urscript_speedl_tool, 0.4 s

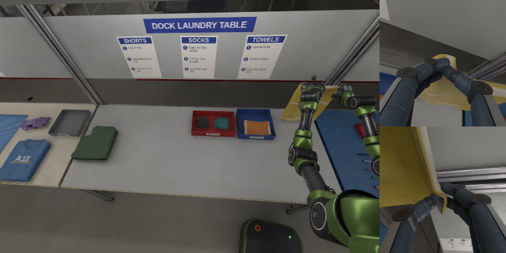R 931 812 815, 25 9 96, 3 -100 9, 0, tips 0 -6 146, 12 6 148, -12 5 147. L 720 808 835, 13 51 85, 97 -26 1, 0, tips 0 5 145, 12 2 144, -12 -8 146. Base. Camera 1248, -4 83 55, 100 5 0

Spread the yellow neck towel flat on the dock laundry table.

speedl(in_tool([0.000, 0.000, 0.000, 0.00, 0.00, 0.00]), a=5) # right
rq_move(255) # right
set_thumb([0.000, 0.000, 0.000]) # right
set_index([0.000, 0.000, 0.000]) # right
set_middle([0.000, 0.000, 0.000]) # right
speedl(in_tool([0.000, 0.000, 0.000, 0.00, 0.00, 0.00]), a=5) # left
rq_move(255) # left
set_thumb([0.000, 0.000, 0.000]) # left
set_index([0.000, 0.000, 0.000]) # left
set_middle([0.000, 0.000, 0.000]) # left
set_base([0.000, 0.000, 0.000])
